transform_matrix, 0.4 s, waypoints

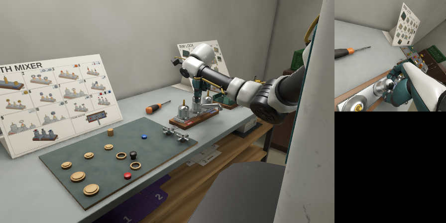R 462 -647 99, -1 0 -100, 34 -94 0, 38, tips 15 20 124, 24 73 125, 6 73 125, -10 40 60, -21 39 54. Base. Camera 79 220 434, 48 -78 -39, -85 -53 2
matrix: 0.940 0.342 -0.007 0.462 0.342 -0.940 -0.004 -0.647 -0.008 0.002 -1.000 0.099; gripper: 0.038; thumb: 0.015 0.020 0.124; index: 0.024 0.073 0.125; middle: 0.006 0.073 0.125; ring: -0.010 0.040 0.060; little: -0.021 0.039 0.054
base: 0.000 0.000 0.000

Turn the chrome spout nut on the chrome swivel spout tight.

matrix: 0.421 0.907 0.002 0.462 0.907 -0.421 0.004 -0.647 0.005 0.000 -1.000 0.100; thumb: 0.014 0.020 0.124; middle: 0.006 0.074 0.125; ring: -0.009 0.040 0.064; little: -0.021 0.039 0.058
base: 0.000 -0.001 0.000
